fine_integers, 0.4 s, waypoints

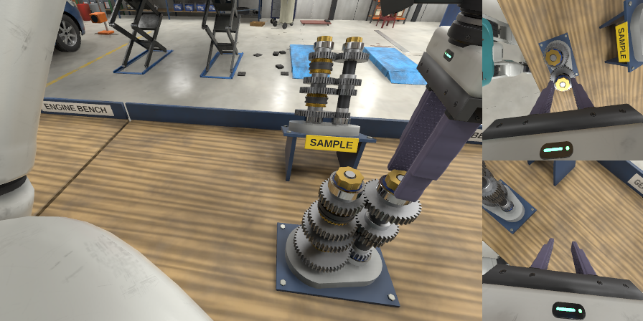R 593 -173 145, 19 41 -89, 91 -41 0, 46. L 445 33 240, 0 0 -100, 92 39 0, 44. Base. Head 40 40. Camera 135 55 456, 58 49 -64, 65 -76 0
59299,-17302,14505,-23790,-15335,-5719,4550,44547,3266,23977,17395,26143,37,4357,0,0,0,7011,7009

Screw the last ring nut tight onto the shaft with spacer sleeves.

59307,-17293,14498,-23791,-15335,-5717,4550,44572,3280,23976,17447,26107,34,357,2,3,-3,7007,7011
